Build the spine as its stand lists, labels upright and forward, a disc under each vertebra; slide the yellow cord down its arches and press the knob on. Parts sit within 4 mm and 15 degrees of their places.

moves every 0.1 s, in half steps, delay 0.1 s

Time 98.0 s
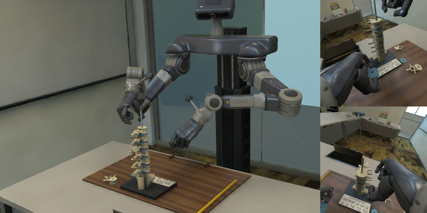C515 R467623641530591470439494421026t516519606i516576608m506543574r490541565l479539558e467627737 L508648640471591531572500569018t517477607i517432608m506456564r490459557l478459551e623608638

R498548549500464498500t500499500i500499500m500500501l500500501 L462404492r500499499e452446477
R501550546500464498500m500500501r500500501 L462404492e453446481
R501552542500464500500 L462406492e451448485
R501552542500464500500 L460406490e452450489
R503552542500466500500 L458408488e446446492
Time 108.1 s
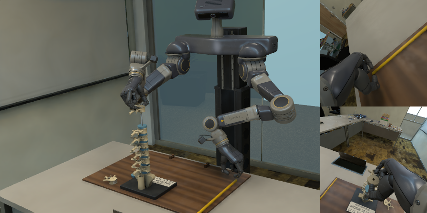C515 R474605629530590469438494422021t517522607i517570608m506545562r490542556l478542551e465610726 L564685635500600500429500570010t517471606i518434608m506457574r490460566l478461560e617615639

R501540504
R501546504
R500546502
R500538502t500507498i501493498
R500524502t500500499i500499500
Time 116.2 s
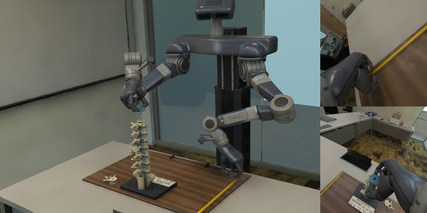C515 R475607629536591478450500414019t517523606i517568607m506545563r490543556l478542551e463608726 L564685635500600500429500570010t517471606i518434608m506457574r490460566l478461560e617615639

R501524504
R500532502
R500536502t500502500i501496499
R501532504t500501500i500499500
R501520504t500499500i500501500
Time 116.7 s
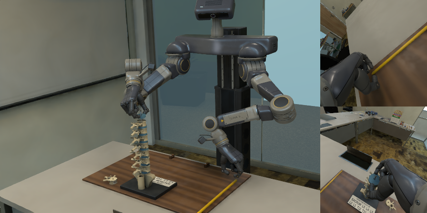C515 R475615629536591479450500414019t518523607i518568608m506545563r490543556l478542551e464614729 L564685635500600500429500570010t517471606i518434608m506457574r490460566l478461560e617615639

R500508502t500497500i500502500
Rt499496500i499503500
Rt498496500i499504500
R501498504t499496500i499507500m500499505r500499502l500499504
R499488504m500498507r500498506l500499503
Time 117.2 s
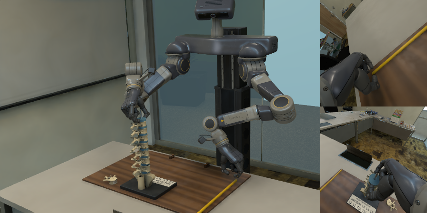C515 R475617629536591478450500414024t517519607i517572608m506545563r490543556l478542551e465615729 L564685635500600500429500570010t517471606i518434608m506457574r490460566l478461560e617615639

R495478507m500499509r500499504l501498506
R482468513m500500506r500499503l500499503
R467468521500502500500m500501504r500500502l500500503
R454482527500510500500m500500502l500500502e481490519
R448500530500522500500t500503500i500497500m500500502r500499505l501499503e482502527
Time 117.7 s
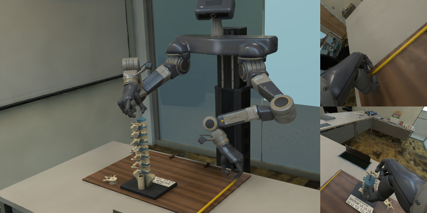C515 R470611632536591478448500414029t517516607i516577608m506544573r490541562l478540557e461612731 L564685635500600500429500570010t517471606i518434608m506457574r490460566l478461560e617615639

R450516528500530500500t500502500m500500501r500499503l501499502
R453528526500534500500t500506499i501494498m500500498r500500501l501500500
R455536523500536500500t500501500i500499500m500501500r500500501l500500501
R457538521500536500500m500500501
R458538519500536500500l500500501
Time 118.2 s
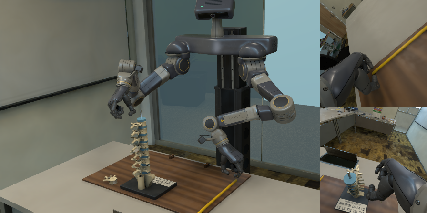C515 R457617638529591469427500431022t516521606i517572607m506544573r490540565l479539559e460617737 L564685635500600500429500571010t517471606i518434608m506457574r490460566l478461560e617615639

R460540518500536500500
R460542518500538500500
R462544516500538500500e505518509
R466546515500536502500
R470548515500536502500
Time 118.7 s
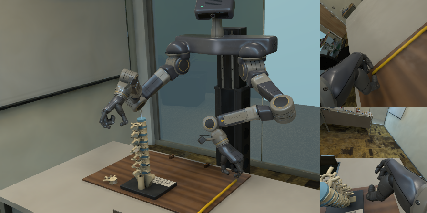C515 R446628642517590461408500461025t516519607i516574608m506543575r490540566l479539560e462624741 L564685635500600500429500570010t517471606i518434608m506457574r490460566l478461560e617615639

R476552514500536500500
R479554511500536500500
R483556511502536500500
R487558510502536500500
R493560507500536500500e518512487
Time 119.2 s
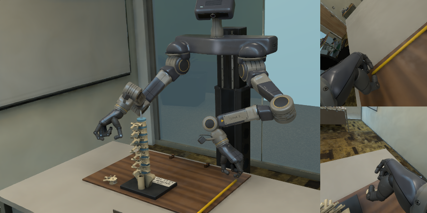C515 R438643645503591458400500494025t516519607i516574608m506543575r490540566l479539560e466630741 L564685635500600500429500570010t517471606i518434608m506457574r490460566l478461560e617615639

R499560504500536502500e520508483
R503560504500536502500e523508476
R507558503500536500500e526506472
R507558503500536500500e528502469
R507560503500536500500
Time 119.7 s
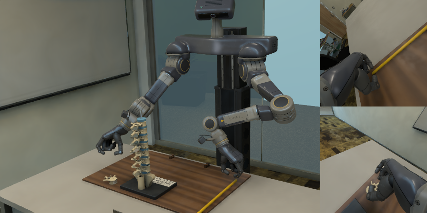C515 R437660646488591460404500529025t516519607i516574608m506543575r490540566l479539560e472633736 L564685635500600500429500570010t517471606i518434608m506457574r490460566l478461560e617615639

R507558503500536500500
R504554501500534500500
R502546502500528500500
R503538504500522500500
R503530504498512500500
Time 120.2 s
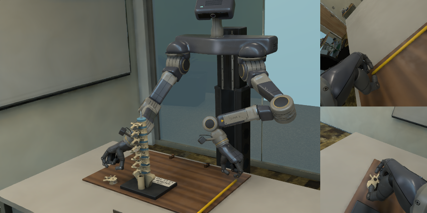C515 R438676647476591466418500557025t516519607i516574608m506543575r490540566l479539560e480632727 L564685635500600500429500570010t517471606i518434608m506457574r490460566l478461560e617615639

R500524502498504500500
R501514504
hold
hold
hold
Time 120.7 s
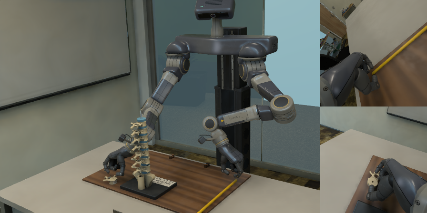C515 R438681647474591467422500562025t516519607i516574608m506543575r490540566l479539560e482632725 L564685635500600500429500570010t517471606i518434608m506457574r490460566l478461560e617615639

R500508502505498505500
R500518502508496511500
R500524502505496507500
R500526502502496502500
R500520502
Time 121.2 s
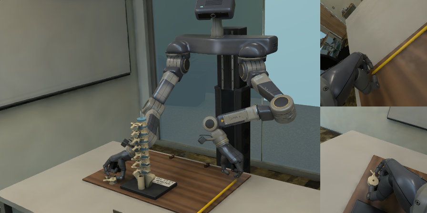C515 R438686647470591470420494560025t516519607i516574608m506543575r490540566l479539560e484631723 L564685635500600500429500570010t517471606i518434608m506457574r490460566l478461560e617615639

R501512504
R501506504
hold
hold
Rt500504499i500496500
Ri501495500
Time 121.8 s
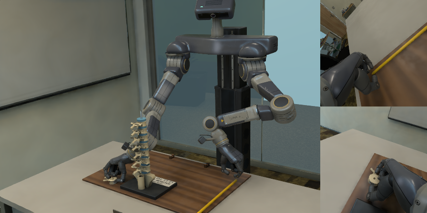C515 R438688647470591470420494559025t516519607i516574607m506543575r490540566l479539560e485632723 L564685635500600500429500571010t517471606i518434608m506457574r490460566l478461560e617615639

R500500502t501504500
Ri501495500
R500500502t500503500i500496500
Rt500503500i500496501
Rt499500500i500500501
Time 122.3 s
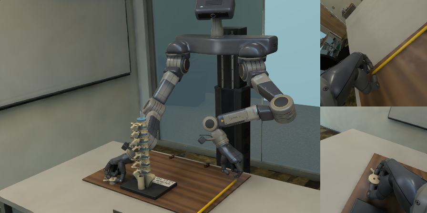C515 R438688647470591470420494559017t517524607i517568607m506543575r490540566l479539560e485632723 L564685635500600500429500570010t517471606i518434608m506457574r490460566l478461560e617615639

Rt500503499i500496499m500500498r500500499l500500499
Rt501508497i502492496m500500497r500500497l501500497
Rt501511496i502488495
Rm500500497r500500497
Rt502512496i502487495m500500497r500500497l501500497
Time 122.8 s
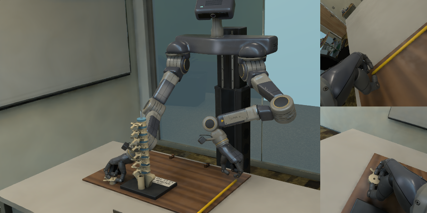C515 R438688647471591470420494559016t517525606i518567607m506544572r490540563l479539557e485632723 L564685635500600500429500570010t517471606i518434608m506457574r490460566l478461560e617615639

Rm500500497
Rm500500497r500500497
Rm500500497r500500497l500500498
hold
R500498502m500500497r500501497l500501498
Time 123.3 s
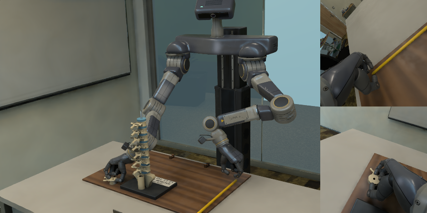C515 R438688647471591470420494559015t517525607i518567608m506544567r491540559l479539554e485632723 L564685635500600500429500570010t517471606i518434608m506457574r490460566l478461560e617615639

R498488502
R498474502t501511496i501489495m500500497l500501499
R495458505498496500500t500507497i500493497m500501498r499501499l500501499
R491446505498490500500t500505498i500494498m500501498
R485438508500480500500m500501499r499501499l500501499e463502532
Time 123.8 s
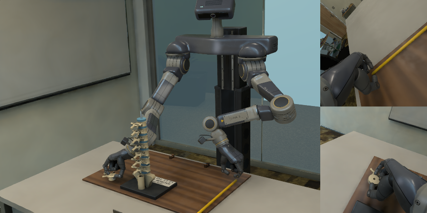C515 R437682647471590468418494557016t517525607i517567608m506544563r490541557l479541552e483632724 L564685635500600500429500570010t517471606i518434608m506457574r490460566l478461560e617615639

R479432511500472500500r500501499
R474426512500466500500r500502499l500501499
R472424513500464500500t501506497i502492496
R469424511500464500500t501508497i502491496
R469424511500464500500t501509496i502490495
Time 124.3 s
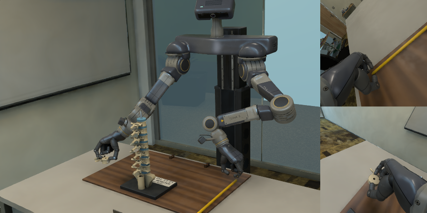C515 R430660649483591461404494528016t517525607i518567608m506545563r490543556l478542551e471633739 L564685635500600500429500570010t517471606i518434608m506457574r490460566l478461560e617615639

R469422511498464500500t501510496i502489495e461482534
R473422510498466500500t501506498i501492497
R483420507500466500500t500505498i500494497
R494420503500464500500i500494497
R508420497500464500500
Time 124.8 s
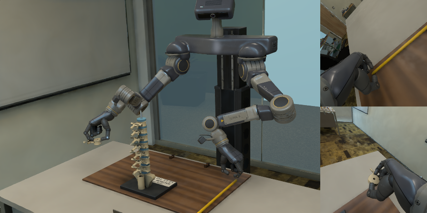C515 R425641651495590458400494498016t517525607i517567608m506545563r490543556l478542551e464629745 L564685635500600500429500570010t517471606i518434608m506457574r490460566l478461560e617615639

R521422493500464500500e476466502
R536428486500464500500e479464495
R544436483500464500500
R551442480500464500500
R557444479500464500500
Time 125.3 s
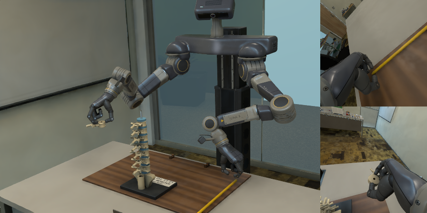C515 R433622647510591459407494464016t517525607i517567608m506545563r490543556l478542551e458621745 L564685635500600499429500570010t517471606i518434608m506457574r490460566l478461560e617615639

R559446479498464500500
R559448479498464498500
R557448479500466498500
R559448477500466500500e500464472
R563454474500464500500e502464471
